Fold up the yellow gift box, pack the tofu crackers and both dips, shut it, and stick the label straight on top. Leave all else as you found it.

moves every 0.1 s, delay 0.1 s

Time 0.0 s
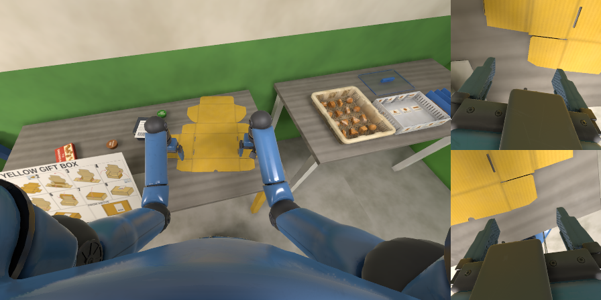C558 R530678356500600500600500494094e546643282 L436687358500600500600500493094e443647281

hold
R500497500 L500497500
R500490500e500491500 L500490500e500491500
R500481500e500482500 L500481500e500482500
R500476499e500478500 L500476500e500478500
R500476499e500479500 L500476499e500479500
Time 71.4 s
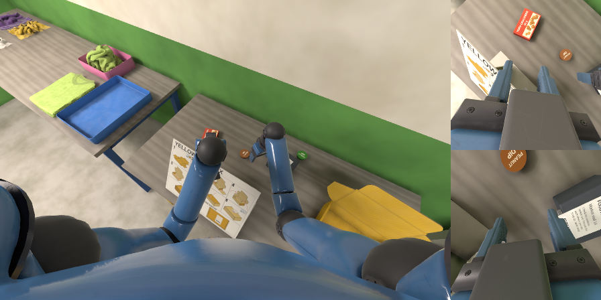C558 R539689361492599511592503538068e551646277 L485643348490579561599510504042e456650264

R481522538504498499500
R479527531505498499500
R479531523505499500500
R487521512
hold
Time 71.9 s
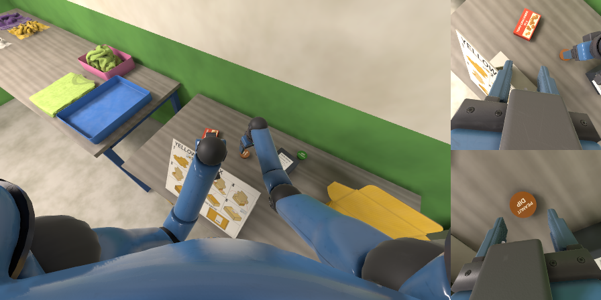C558 R528703380492599515591501541068e546637294 L485642348490579561599510504042e456650265

R500500500
hold
R500501499
R500510500
R499519500
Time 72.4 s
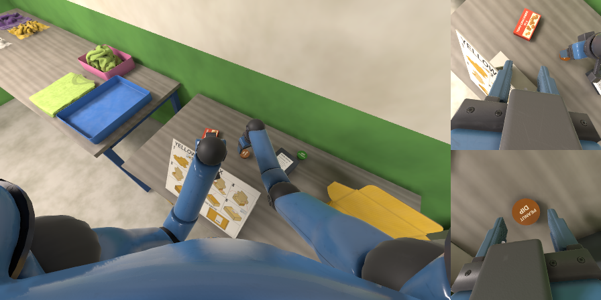C558 R527705381492598516591500541068e545636294 L485643348490579561599510504042e456650265

R499520500
R500518500500500500497
R500515500
R500512499
R500510499
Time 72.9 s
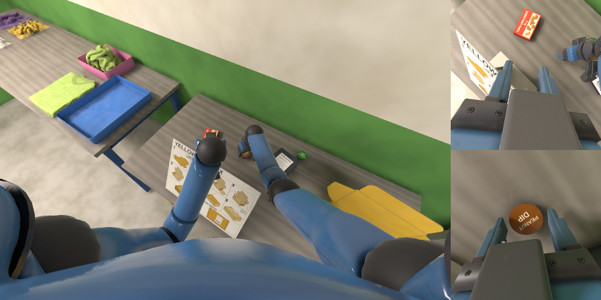C558 R527715381492598516591501541068e545634296 L485643348490579561599510504042e456650264

R500508500
R500504500500500499497
hold
R500499500500500500497
hold
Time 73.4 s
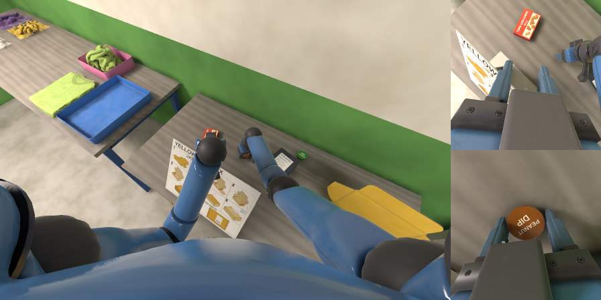C558 R527719381493599516591500541062e544633298 L485643348490579561599510504042e456650264

R500500500500500500497
hold
R500499500500500500497
R500499500
hold
R500500500501500500497
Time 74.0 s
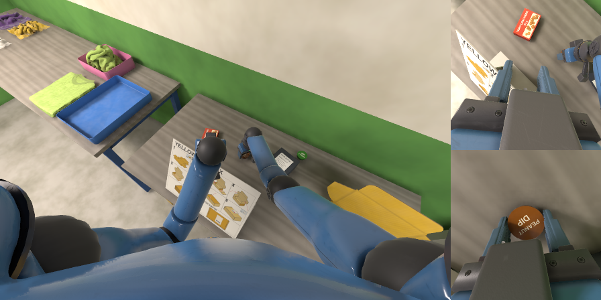C558 R527719381493599515591500541054e544633298 L485643348490579561599510504042e456650264

hold
hold
R494479508499503500500
R489459516498507501500
R491454518497509501500
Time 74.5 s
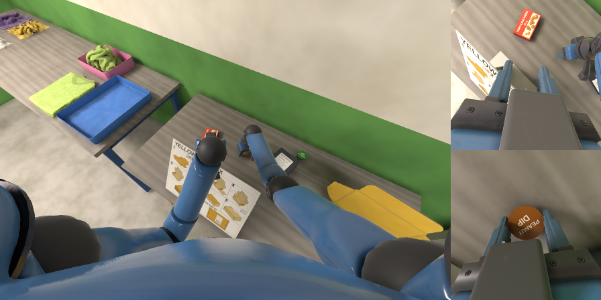C558 R525713384493599516592500538053e544633298 L485643348490579561599510504042e456650264

R498460511497510500500
R512468497497510500500
R525476481497511500500
R536483467497513500500
R542488459497514500500
